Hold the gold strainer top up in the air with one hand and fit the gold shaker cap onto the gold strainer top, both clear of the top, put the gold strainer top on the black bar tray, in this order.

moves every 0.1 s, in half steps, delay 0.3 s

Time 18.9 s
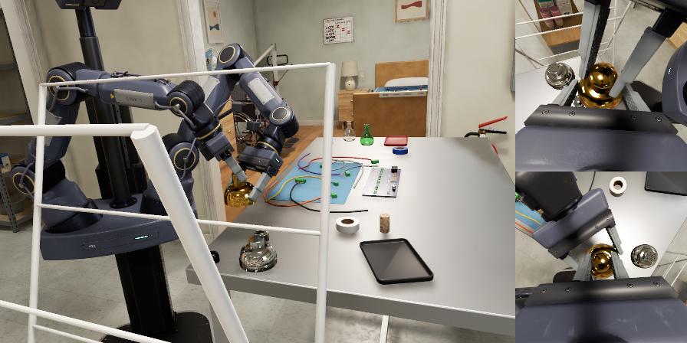C518 R485581482545589511523500403035e385515499 L482592480444565449433500575084e483515570

R496498501500510497500
R497496500500520497500
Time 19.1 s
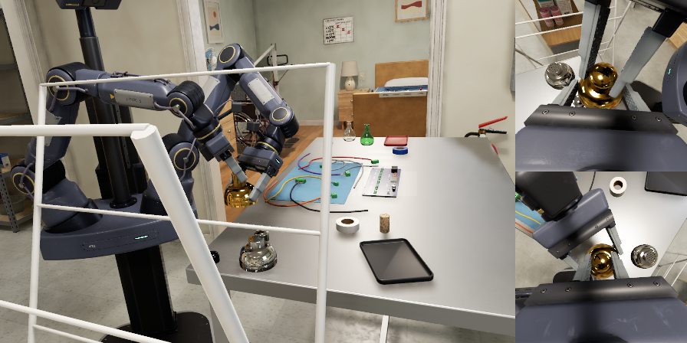C518 R486581482545589511523500403035e385515499 L482592480444565449433500575084e483515570

R497494500499530496500
R497494500499534496500
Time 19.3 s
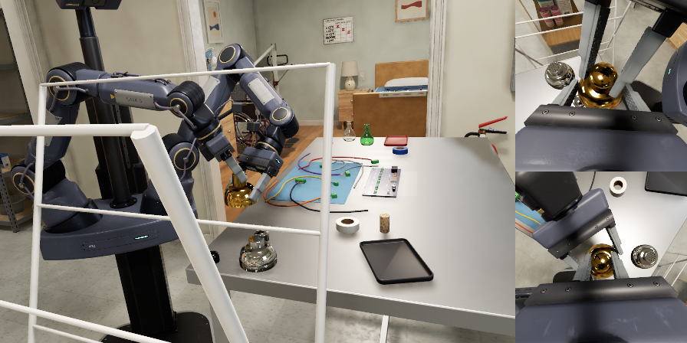C518 R486581482545588510523500403035e385515500 L482592480443565449433500575084e483515570

R497494500501536494500
R497496500501536494500
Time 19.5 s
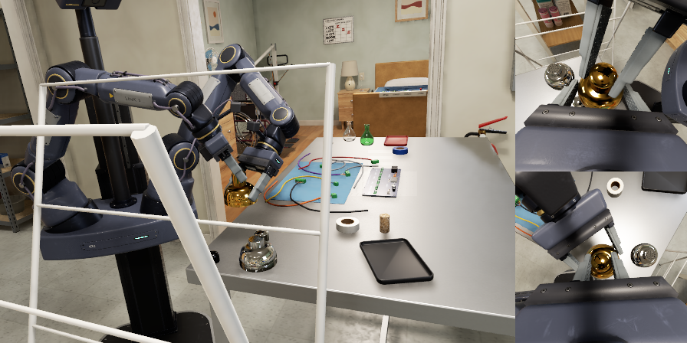C518 R486581482548588505511500401035e384513502 L482592480443565449434500575084e483515570

R496496498501536494500
R496496498499532496500e507494552
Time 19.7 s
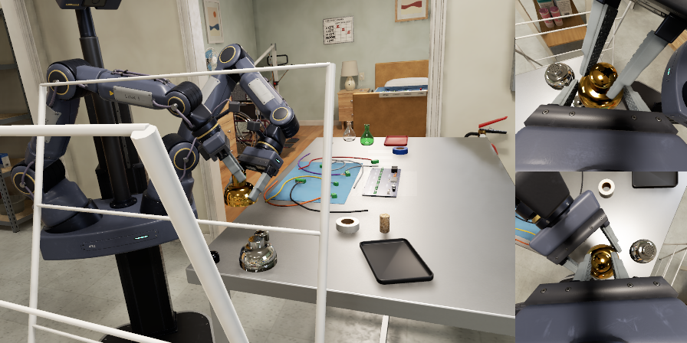C518 R485580481549587500502500400035e384512506 L482592480443565449433500575084e483515570

R496496501499520496500
R497498502499508498500
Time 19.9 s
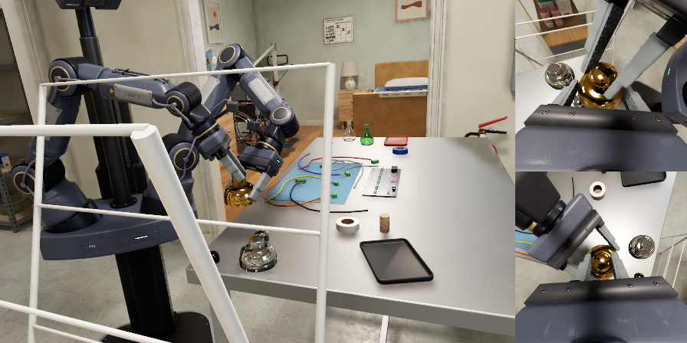C518 R485580481551586494489500401035e383511510 L482592480443565449433500575084e483515570

hold
hold
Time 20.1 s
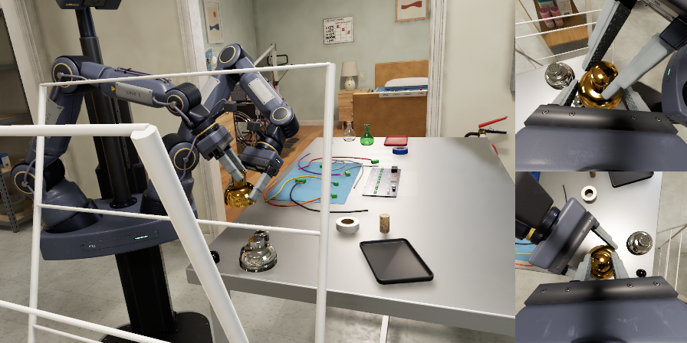C518 R485580481551585489478500402035e384510515 L482592480443565449433500575084e484515570

R497496502500494503500
R497492502501486504500e505506494
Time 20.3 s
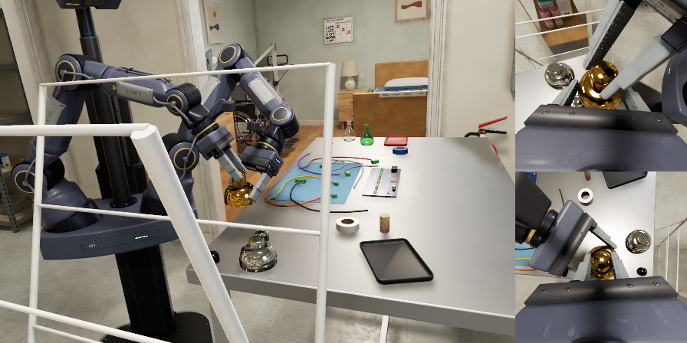C518 R485580481552585488476500403035e384510515 L482592480443565449433500575084e484515570

R497486502501480504500e506508491
R497482502501478504500e504506485
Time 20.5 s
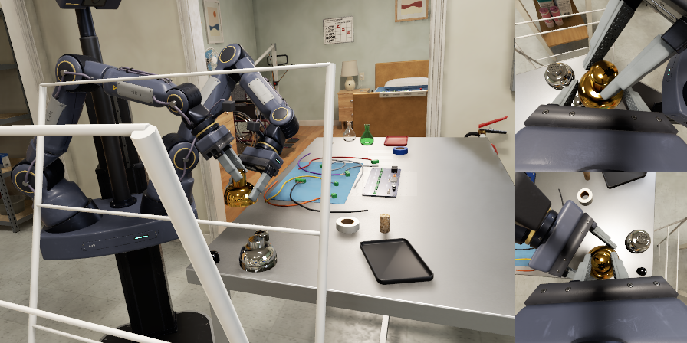C518 R485580481552585488477500403035e384510515 L482592480443565449433500575084e484515570

R494480502499476506500
R488482504499476506500
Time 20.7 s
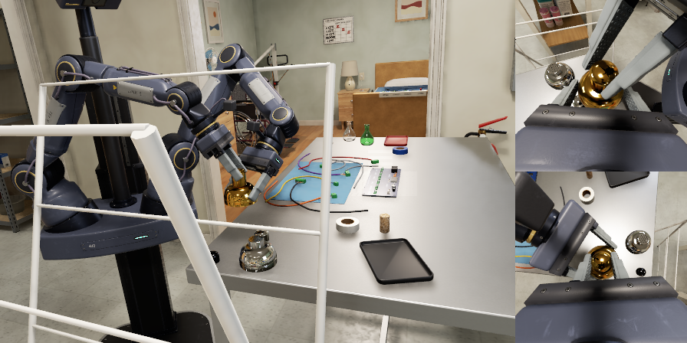C518 R485579481550586491482500402035e384511514 L482592480443565449433500574084e483515570

R476486501501478504500
R466490501501482504500
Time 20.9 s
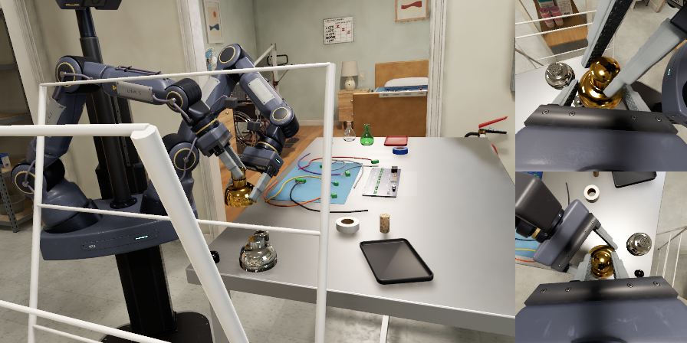C518 R485577481550587495491500400035e384511512 L482592480443565449433500574084e483515570

R462494499
R467498502
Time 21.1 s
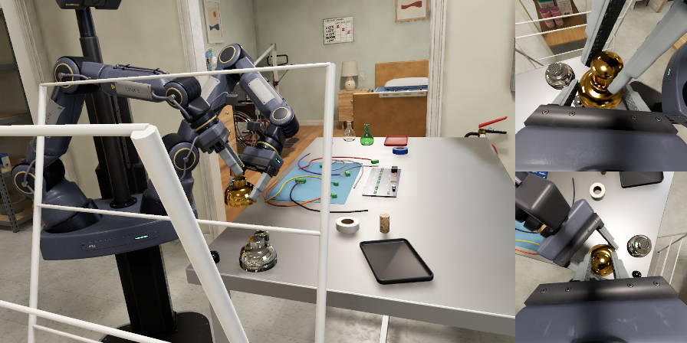C518 R483575481548588500501500400035e383511510 L482592480443565449433500574084e483515570

R480498503
hold
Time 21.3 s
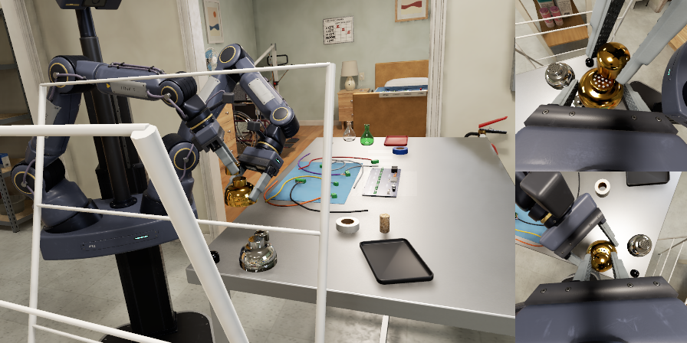C518 R480575481547588502505500400035e380509509 L482592480443565449433500575084e483515570

hold
hold
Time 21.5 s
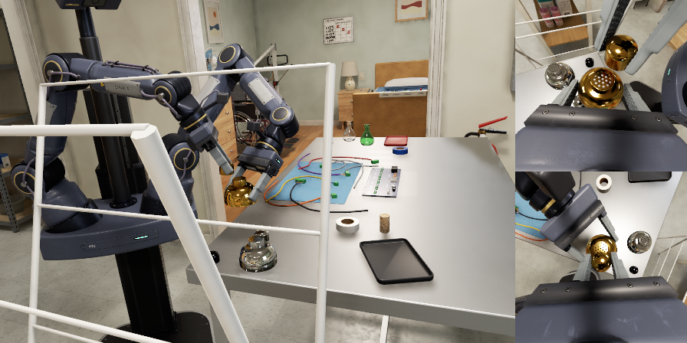C518 R477575481546589502505500400035e378508509 L482592480443565449433500575084e483515570

R511498502501500494500
R524498502500500490500
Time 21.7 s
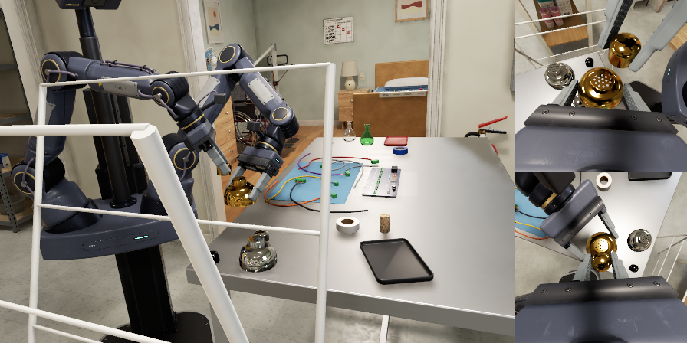C518 R477575481546589502505500400035e378508509 L482592480443565449433500575084e483515570

R530500503
R530504503
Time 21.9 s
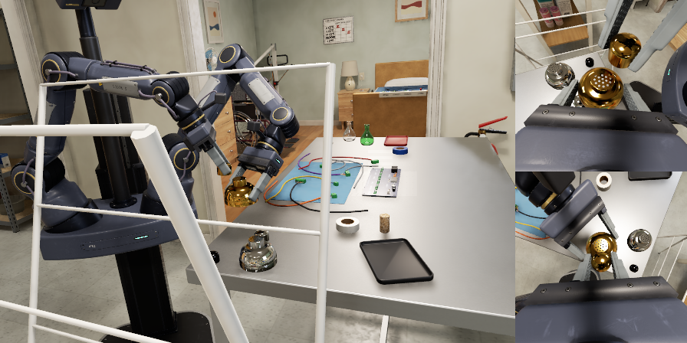C518 R478575481547588502505500400035e379508509 L482592480443565449433500575084e483515570

R525510504
R517512502
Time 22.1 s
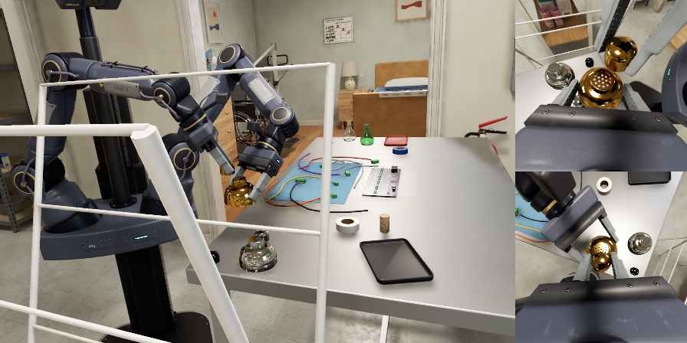C518 R481575481550587502505500400035e380509509 L482592480443565449433500575084e483515570

R506510501
R500508500
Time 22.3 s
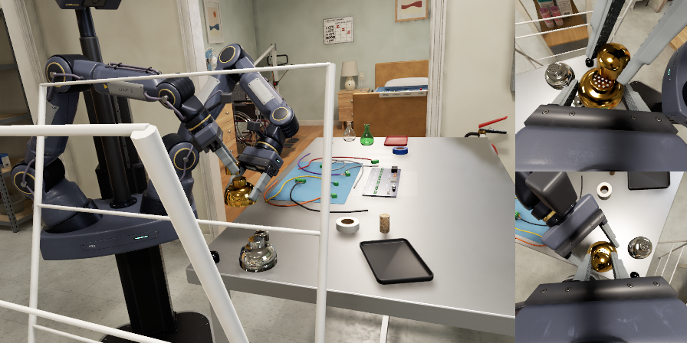C518 R484576481550587502505500400035e383511508 L482592480443565449433500575084e483515570

R498508501
R497508502
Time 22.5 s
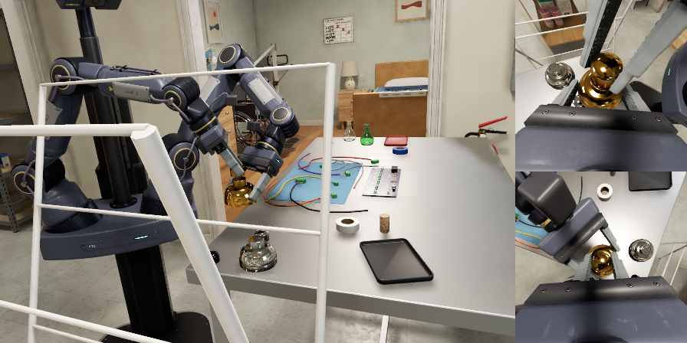C518 R486577481550587502505500400035e384512508 L482592480443565449433500575084e483515570

R497506502
R497504502
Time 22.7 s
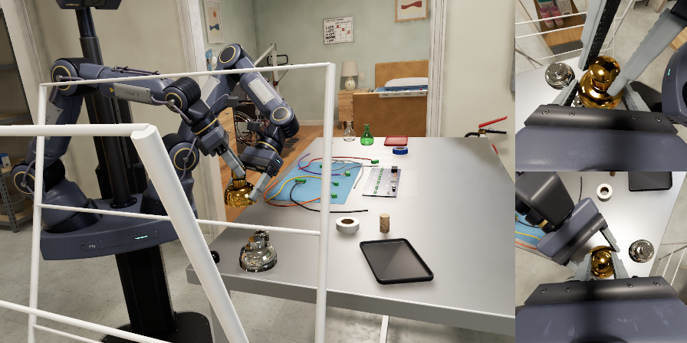C518 R486578481550587502505500400035e384512508 L482592480443565449433500575084e483515570

hold
hold
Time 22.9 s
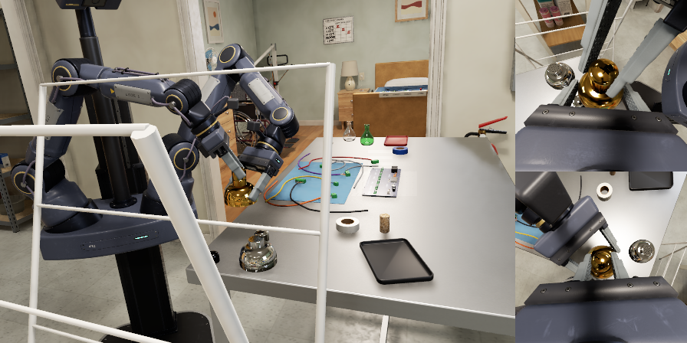C518 R486579481550587502505500400035e385512508 L482592480443565449433500575084e483515570

hold
R498502501
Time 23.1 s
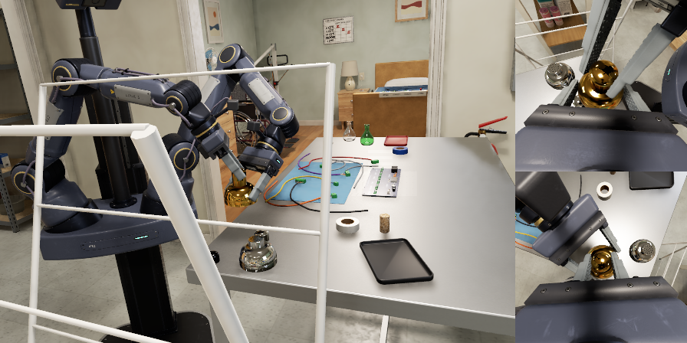C518 R486580481550587502505500400035e385512508 L482592480443565449433500575084e483515570

R498506501
R497508502
R497510502
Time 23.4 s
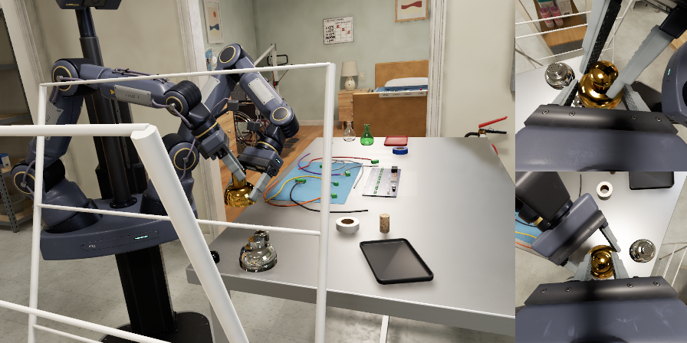C518 R486580481550587502505500400035e385512508 L482592480443565449433500575084e483515570

hold
hold
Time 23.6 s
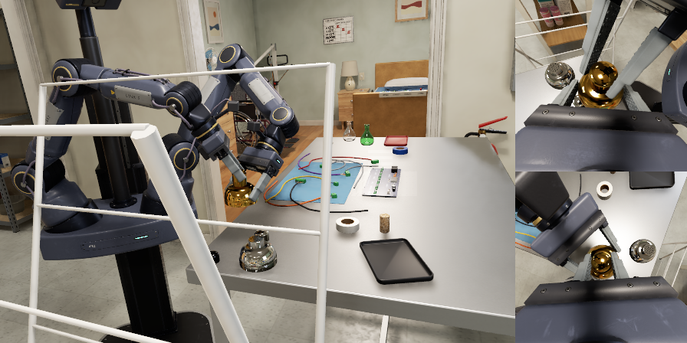C518 R486580481550587502505500400035e385512508 L482592480443565449433500574084e483515570

hold
hold
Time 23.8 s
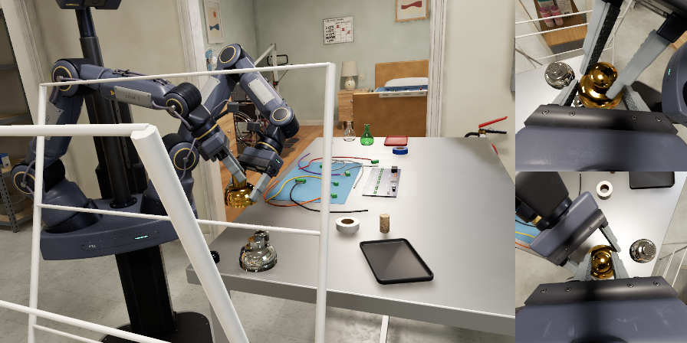C518 R486581481550587502505500400035e385512508 L482592480443565449433500575084e483515570

R498506501
R498512501
R497518502
R497520502
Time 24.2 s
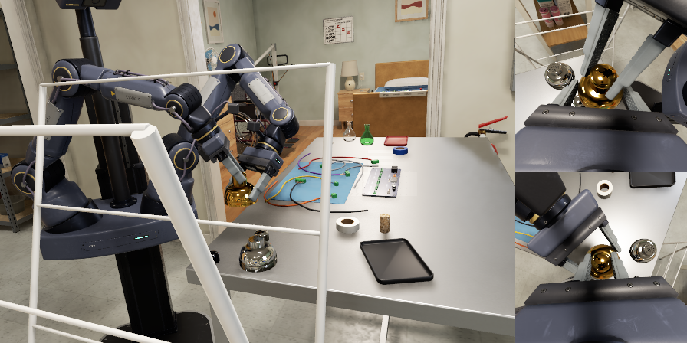C518 R486581481550587502505500400035e385512508 L482592480443565449433500575084e483515570

R497522502
R497522502
